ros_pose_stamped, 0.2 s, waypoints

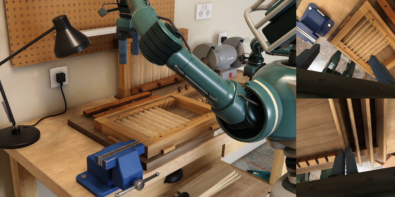R 362 -373 86, 0 0 -100, 0 -100 0, 5. L 420 317 347, 0 0 -100, 50 -87 0, 110. Base. Camera -411 1038 621, 67 -65 -36, -69 -72 2
right_pose: {position: {x: 0.3618, y: -0.3727, z: 0.0864}, orientation: {x: -1.000, y: -0.002, z: 0.001, w: 0.001}}
right_gripper: {position: 0.0048}
left_pose: {position: {x: 0.4205, y: 0.3173, z: 0.3467}, orientation: {x: -0.966, y: -0.258, z: -0.002, w: 0.001}}
left_gripper: {position: 0.1100}
base: {forward: 0.0000, left: 0.0000, turn_left: 0.000}

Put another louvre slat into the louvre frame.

right_pose: {position: {x: 0.3631, y: -0.3618, z: 0.1214}, orientation: {x: -1.000, y: -0.002, z: 0.000, w: 0.010}}
right_gripper: {position: 0.0000}
left_pose: {position: {x: 0.4202, y: 0.3176, z: 0.3468}, orientation: {x: -0.966, y: -0.258, z: -0.002, w: 0.001}}
base: {forward: 0.0000, left: -0.0002, turn_left: 0.000}
